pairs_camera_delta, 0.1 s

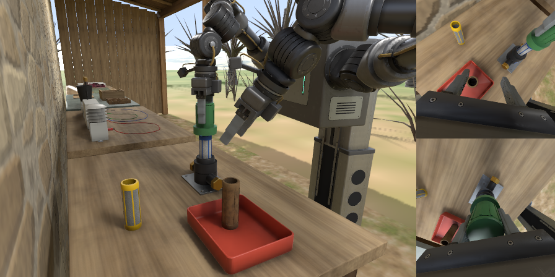R -8 -64 814, 0 96 27, 33 -25 91, 54. L 59 -10 604, -49 72 50, 50 -24 83, 70. Base. Camera 373, 0 -96 -27

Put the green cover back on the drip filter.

R: position x=-1 y=+28 z=+8 rotation rx=-0.1 ry=+0.0 rz=+0.0 grip=-10 | L: position x=+0 y=+0 z=+0 | base forward=+0 left=+0 turn_left=+0.0
